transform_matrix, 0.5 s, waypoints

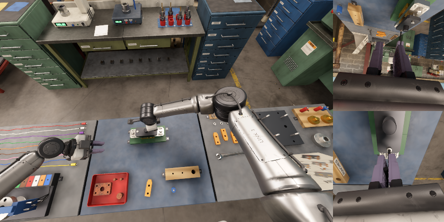R 477 23 1030, 0 1 -100, 100 8 0, 6. L 395 274 1101, 0 -71 -71, 100 0 0, 22. Base. Camera 223 -12 1692, 45 -9 -89, -19 -98 0
right matrix: -0.078 0.997 -0.002 0.477 0.997 0.078 0.005 0.023 0.005 -0.001 -1.000 1.030; gripper: 0.006
left matrix: 0.002 1.000 -0.002 0.395 0.708 -0.003 -0.706 0.274 -0.706 0.000 -0.708 1.101; gripper: 0.022
base: 0.000 0.000 0.000

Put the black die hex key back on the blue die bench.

right matrix: -0.009 1.000 -0.004 0.475 1.000 0.009 0.030 0.022 0.030 -0.004 -1.000 1.072; gripper: 0.000
left matrix: 0.002 1.000 -0.002 0.394 0.707 -0.003 -0.707 0.272 -0.707 0.000 -0.707 1.101
